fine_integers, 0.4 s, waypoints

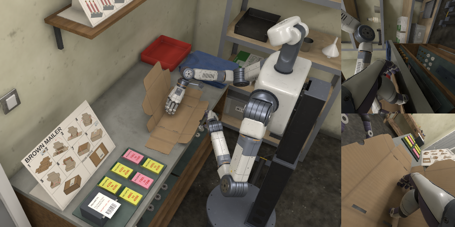R 549 -26 17, 18 4 -98, -11 99 2, 71, tips 13 3 124, 20 88 125, 4 91 125, -13 93 121, -27 91 108. L 355 -5 24, 71 -20 -68, 19 98 -8, 74, tips 15 -2 124, 21 -92 126, 4 -91 126, -12 -92 122, -27 -92 108. Base. Camera -47 1266 1346, 31 -65 -69, -88 -48 5
54933,-2590,1725,-1645,29531,412,7129,1310,340,12399,2001,8812,12504,401,9126,12544,-1251,9257,12136,-2695,9136,10839,35533,-485,2371,1790,23218,-1943,7440,1474,-211,12425,2096,-9170,12560,421,-9132,12556,-1239,-9232,12155,-2727,-9219,10812,0,0,0

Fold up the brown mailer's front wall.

54977,-2976,-401,-1401,29767,-27,7334,1515,252,12419,2102,9115,12606,402,9147,12545,-1243,9230,12132,-2731,9282,10731,39538,-182,5959,3166,23581,-920,7230,806,-476,12390,2092,-9190,12558,421,-9151,12557,-1236,-9252,12154,-2749,-9392,10805,3,55,2
